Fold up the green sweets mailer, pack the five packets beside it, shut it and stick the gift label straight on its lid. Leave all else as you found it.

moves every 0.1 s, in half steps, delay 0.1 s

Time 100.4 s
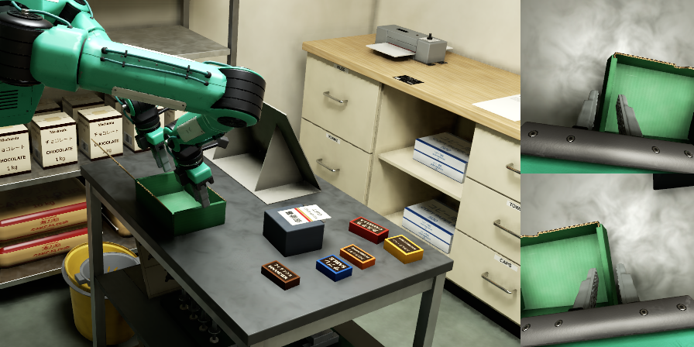C525 R475712656517596523555510417026e493611572 L444711704528596506555490417027e368618756

R505452490514492565500e496510412 L489454511433510511500
R504468494513494544500e493524436 L494468507455506507500
R501486497e494520474 L499484503
Re499508496 L499496498496500500500
hold
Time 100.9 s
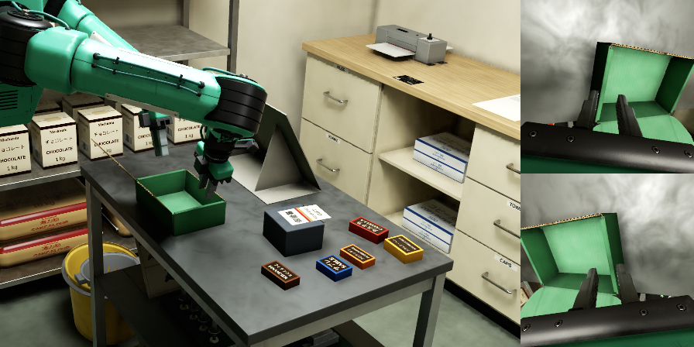C525 R477704654480593531550537422026e493610554 L443704706521593469552463423027e356612762

R500496496500502500540 L497500499
R522482462494522502540
R548466424489548504538
R567464401487562505500
R570472398487562505500e483468412
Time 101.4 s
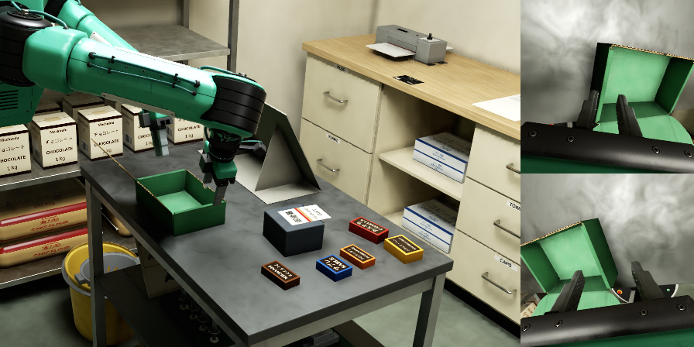C525 R483700644485594530531534411073e493607546 L443704706521593469552462423027e355612762

R573482401487558505500e482470426
R577492406487556505500
R578500408487556505500
R579502405487556505500
R580500403487556505500
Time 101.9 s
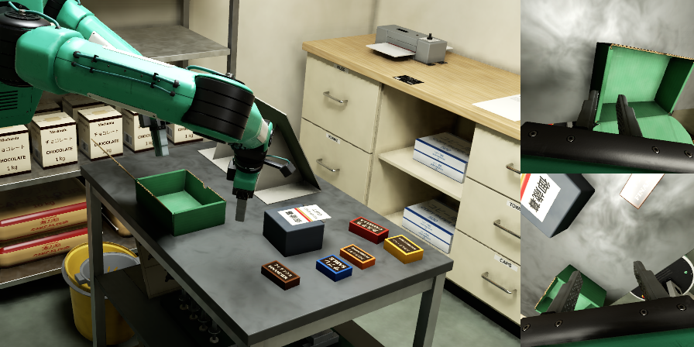C525 R503697618495597525480524405072e487601526 L443704706521593469552462423027e355612762

R580500403487556505500e485486467
R581500404487556505500
R582500406486556503500
R581502404486556503500
R578500403486556503500
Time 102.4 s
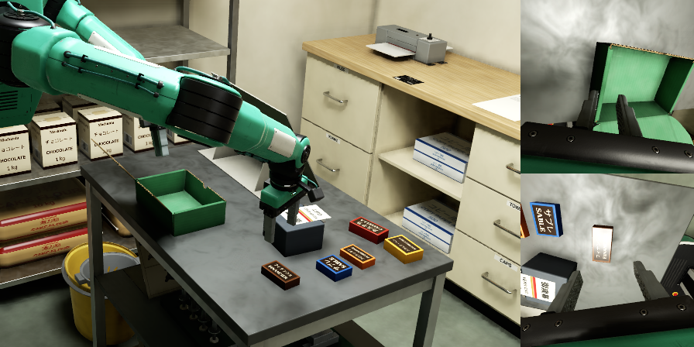C525 R525697593501599515434512425072e482598515 L443704706521593469552463423027e355612762

R579498405487556505500
R579498405487556505500e505500509
R581500404487556505500e512502519
R577500410486552503500e514504525
R550498440492534501500
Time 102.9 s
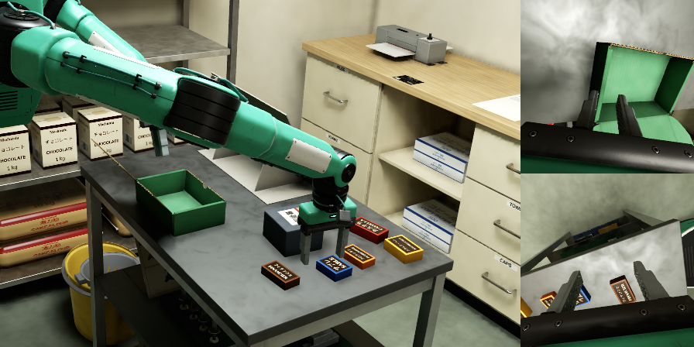C525 R546698568500600503406501466072e481598514 L443704706521593469552463423027e355612762

R517498476496514500500
R499496498
hold
hold
B501496506
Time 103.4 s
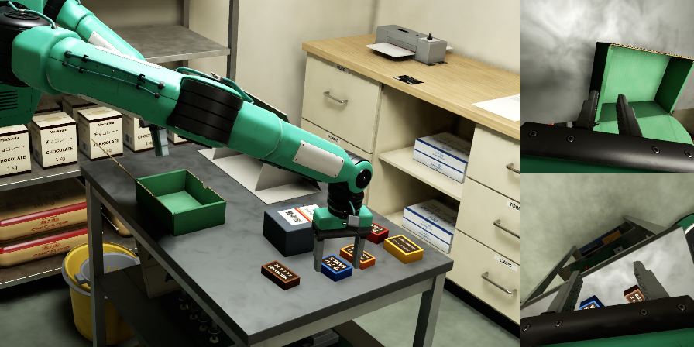C525 R550698562500600500403500477072e482599516 L443704706521593469552463423027e355612762

B504490519
B507482534
B510474547
B513468558
B516464567
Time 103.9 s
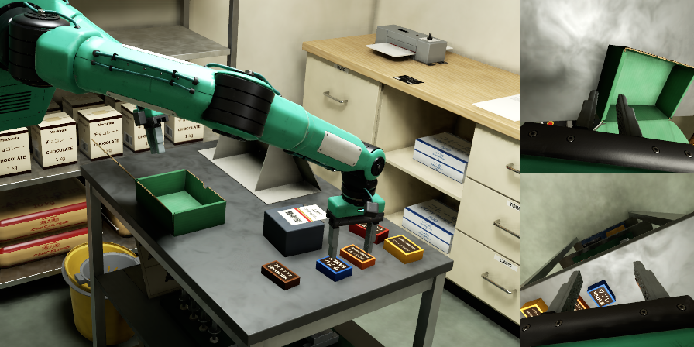C525 R561697580500600500406500466072e496599524 L439704711524593471560462430027e348612758

B517461574
B518460576
B518460577
B517462573
B515465566
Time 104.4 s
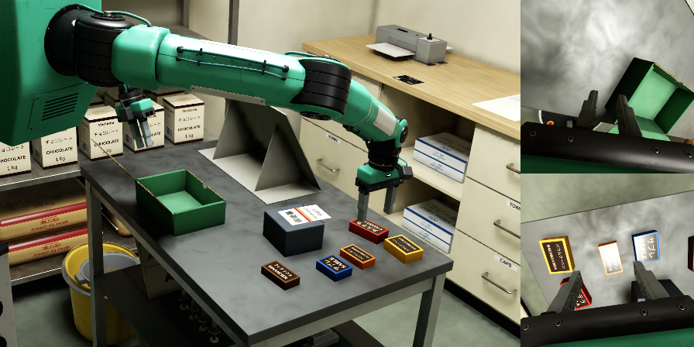C525 R580698627500600500418500442072e531599555 L428704721531593479577463448027e328612743

B512470555
B509477543
B506484529
B503493514
hold
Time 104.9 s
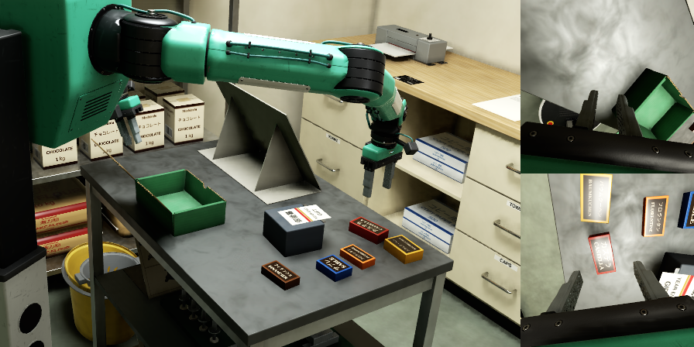C525 R586698657500600500428500430072e550599581 L420704726534593484584463461027e316612730

hold
hold
hold
hold
hold
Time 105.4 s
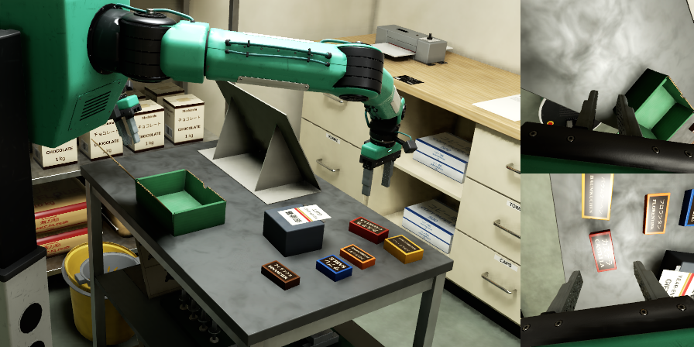C525 R585698658500600500429500430072e551599583 L419704726534593484584463461027e316612729

hold
hold
R498552505
R499598509
R498584507
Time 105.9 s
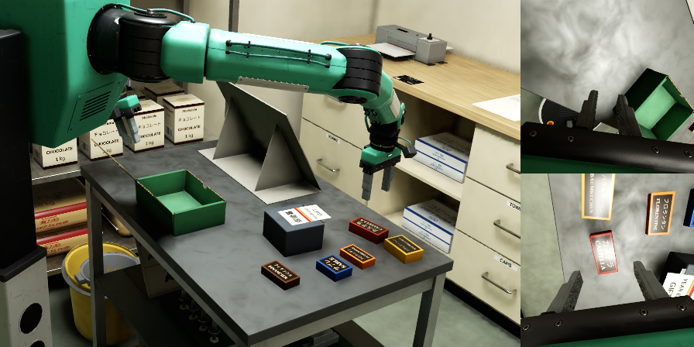C525 R585705658500600500429500430072e551600584 L419704725534593484584463461027e316612729

R500530504
hold
hold
hold
hold
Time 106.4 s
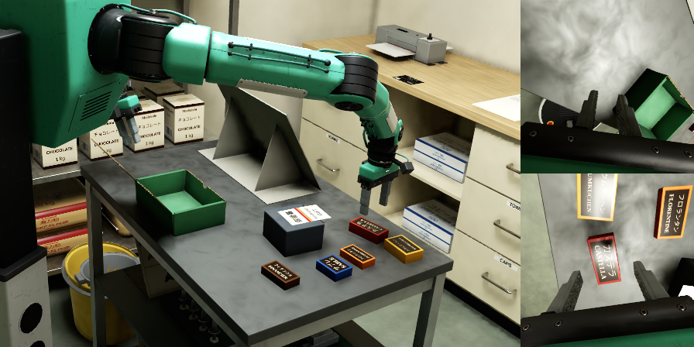C525 R586712659500600500429500430072e550606589 L419704725534593484584463461027e316612729

hold
R496498501
hold
hold
hold
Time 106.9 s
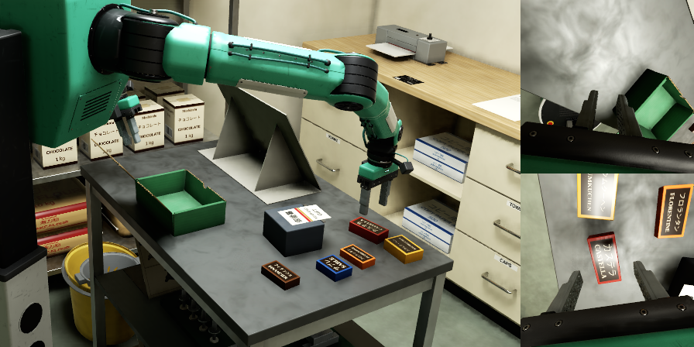C525 R586712659500600500429500430072e550606590 L419704726534593484584463461027e316612729

R497496499
R497512503
R495542508
R494562511
R494564507
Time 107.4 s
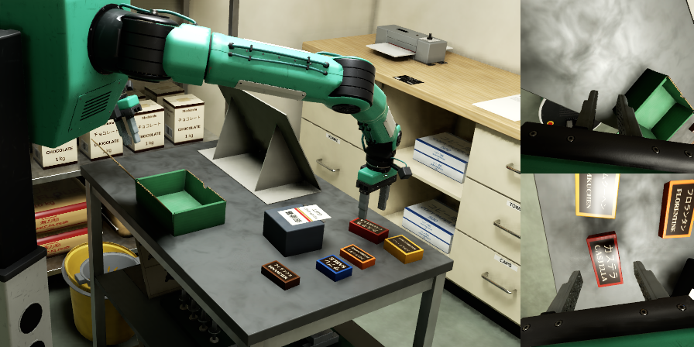C525 R585718660500600500429500430072e549608592 L419704726534593484584463461027e316612729

R495556504
R497552499
R497538499
R497518497
hold
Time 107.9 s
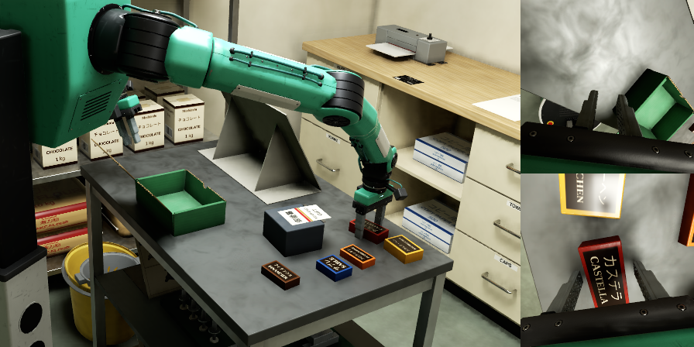C525 R585731661500600500429500430072e546618599 L419704726534593484584463461027e316612729

R497496499
hold
hold
hold
R499496498
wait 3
R497496497500500500497
R497496499500500500497
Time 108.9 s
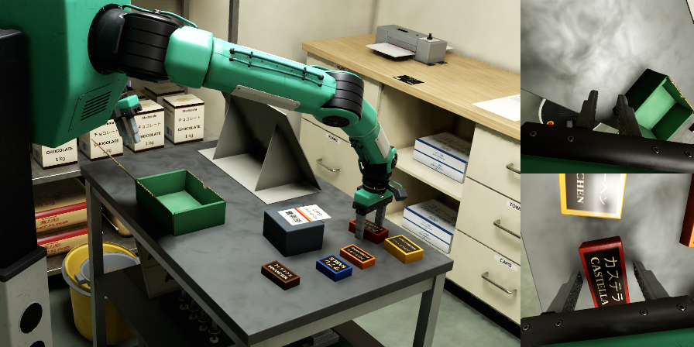C525 R585731661500600500429500430072e546618599 L419704726534593484584463461027e316612729

R497496499500500500497
hold
R497498499502500499497
hold
R497496497500500500497
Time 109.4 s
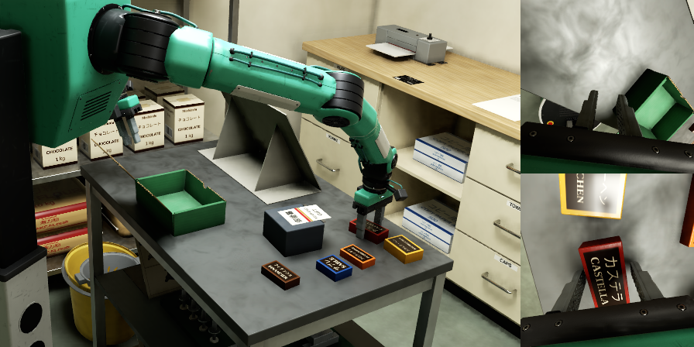C525 R585731661500600500429500430064e546618599 L419704726534593484584463461027e316612729

hold
R497496499500500500497
hold
R497498499500500500497
hold
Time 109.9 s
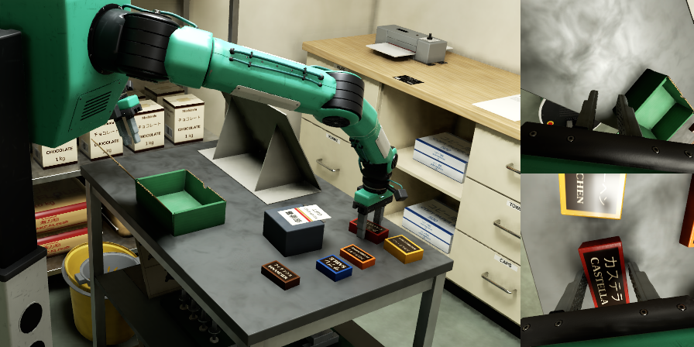C525 R585731661500600500429500430055e546618599 L419704726534593484584463461027e316612729

R497496499499500498497
hold
R497496499500500500497
hold
R497498499500500500497
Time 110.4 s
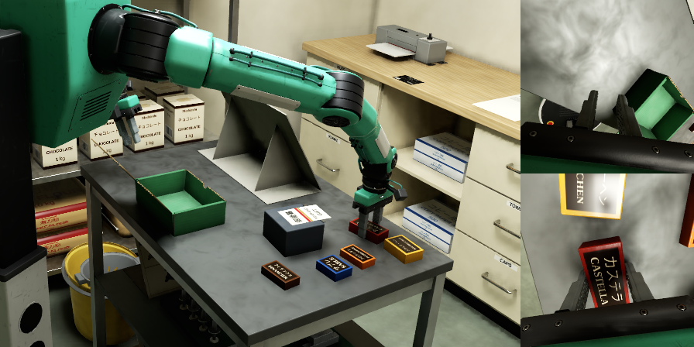C525 R585731661500600500429500430049e546618599 L419704726534593484584463461027e316612729

hold
R497498499500500500497
hold
R497498499500500500497
R497498499500500500497
R497498499500500500497
R497498499500500500497
R497498499500500500497
R497478499500500500497
R497444499500500500497
R496416500501500497497e518446474
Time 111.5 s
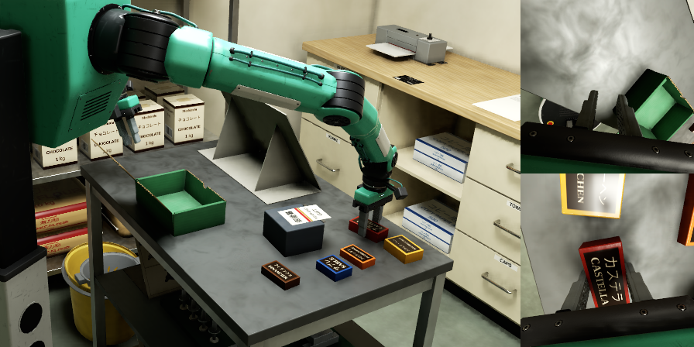C525 R585729661500600500429500430047e546618599 L419704726534593484584463461027e316612729

R487412499500500500497e515444473
R462422502500498500497
R428434508500492500497
R398444514500486500497
R383452513500484500497
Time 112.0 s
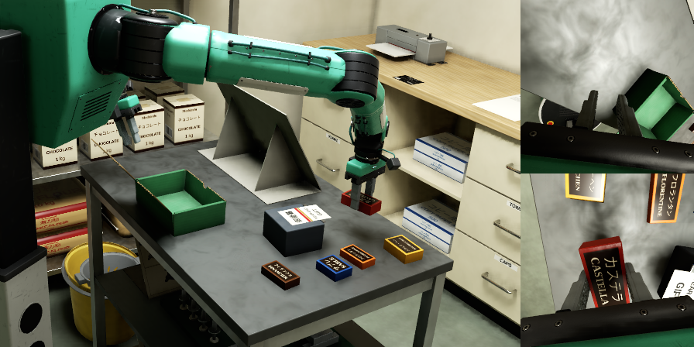C525 R575710663501600500431501427047e550604589 L419704726534593484584463461027e316612729

R377458513498484501497
R375460514498486501497
R375458516501486502497e501480513
R375458514501484502497
R375462514498484501497
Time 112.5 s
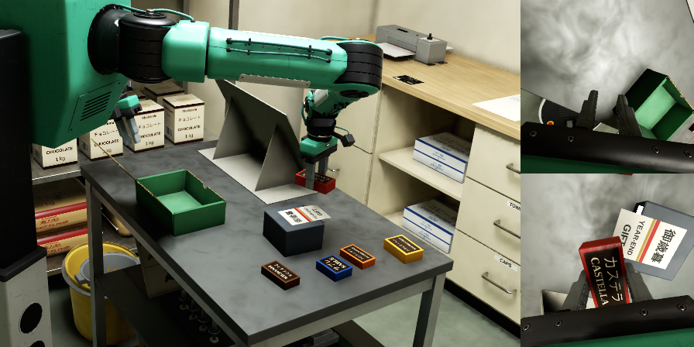C525 R544699667501600501442501419047e551598586 L419704726534593484584463461027e316612729

R375468514498484501497
R377482515500476500497
R375498516501458502500e490504564
R375514514501446502500e484508581
R375524514500440500500e479516590
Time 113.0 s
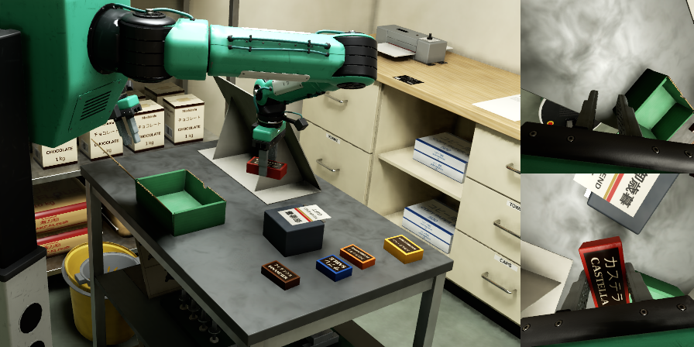C525 R513695671500600500465500406047e550597596 L419704726534593484584463461027e316612729

R375532514500440500500e474522594
R375532514500440500500e465526599
R375532514500438500500e458528602
R374532512500438500500e450530603
R377532513501440502500e439532603
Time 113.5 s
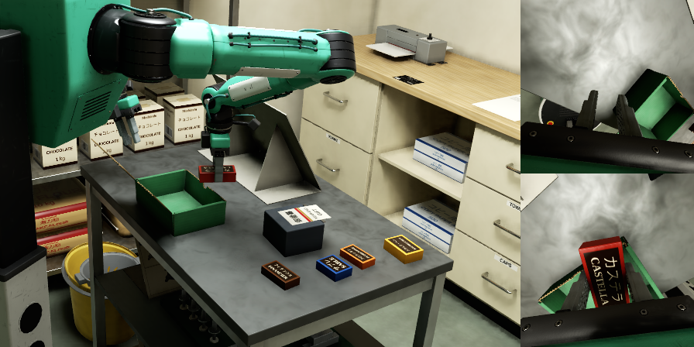C525 R480703676501600500519500402047e542602620 L419704726534593484584463461027e316612729

R377532513501440502500e433532599
R403524510500452500500e442524578
R450510504500476500500
hold
hold
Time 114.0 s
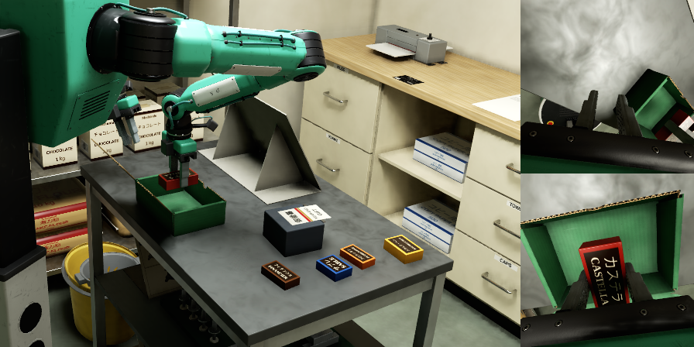C525 R458710679501600500554499416047e529608641 L419704726534593484584462461027e316612729

hold
R501498497500500500497
R497504499500500500497
R496530500500500500497
R491558499500498500500
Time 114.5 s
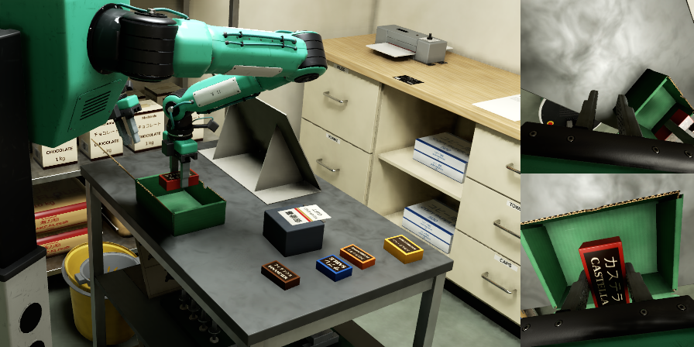C525 R458710679500600500554500416047e529609641 L419704726534593484584462461027e316612729

R495568498
R497564499e481540507
R499560498e481536507
R499556498e484534504
R499536496e490524502
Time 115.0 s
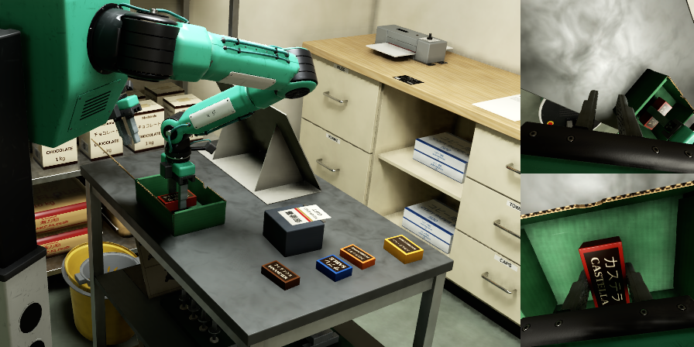C525 R457728679500600499555499416047e524619643 L419704726534593484584462461027e316612729

hold
hold
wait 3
R501498497502500499497
R503500497502500499497
R503500497500500500497
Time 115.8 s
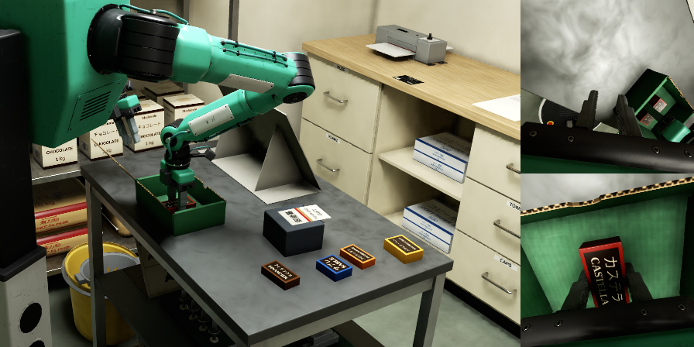C525 R457731679500600500555500416047e523622643 L419704726534593484584462461027e316612729

hold
hold
hold
hold
R499500498502500499514
R499500498502500499507
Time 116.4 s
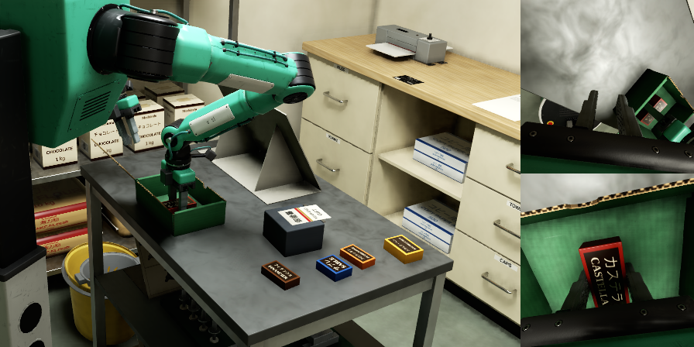C525 R457731679500600500555500416049e523622642 L419704726534593484584462461027e316612729

hold
hold
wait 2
R499462498
R501426497
R502408499e521440498
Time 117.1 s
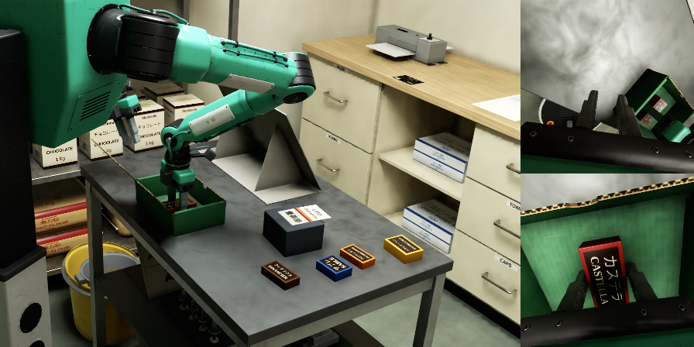C525 R457729678500600500555500416054e524621642 L419704726534593484584462461027e316612729

R501416497e517444500
R499446498
R499478496
hold
hold
